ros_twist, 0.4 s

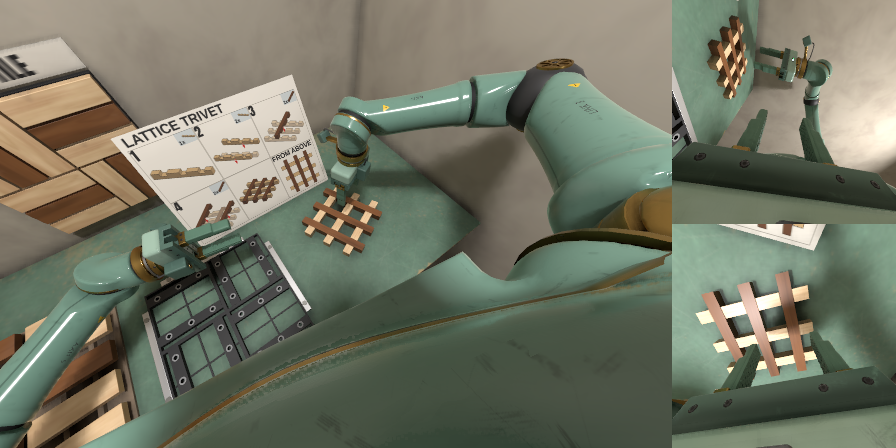R 450 -225 86, 1 0 -100, 58 -81 1, 70. L 391 72 181, 0 -100 0, 0 0 100, 46. Base. Camera 116 -29 569, 45 -22 -86, -43 -90 0

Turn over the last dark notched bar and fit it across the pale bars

right_twist: {linear: {x: -0.183, y: 0.001, z: 0.133}, angular: {x: 0.00, y: 0.00, z: 0.00}}
right_gripper: {position: 0.070}
left_twist: {linear: {x: 0.000, y: 0.000, z: 0.000}, angular: {x: 0.00, y: 0.00, z: 0.00}}
left_gripper: {position: 0.046}
cmd_vel: {linear: {x: 0.000, y: 0.000}, angular: {z: 0.000}}
